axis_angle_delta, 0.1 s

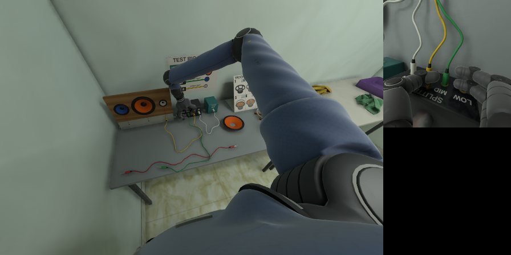R 843 -340 47, -1 -30 -95, 6 95 -30, 29, tips 0 -27 159, 15 25 160, -15 25 160. Base. Head -25 48. Camera 131 -39 762, 61 -28 -74, -42 -91 0

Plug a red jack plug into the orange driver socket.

position: -1.1 1.2 1.4; rotation: -0.34 0.87 -0.36 0.1; gripper: 2.8; thumb: 0.0 0.1 0.0; index: 0.0 -0.1 0.0; middle: 0.0 -0.1 0.0
base: 0.0 0.0 0.0
head: 0.1 0.0
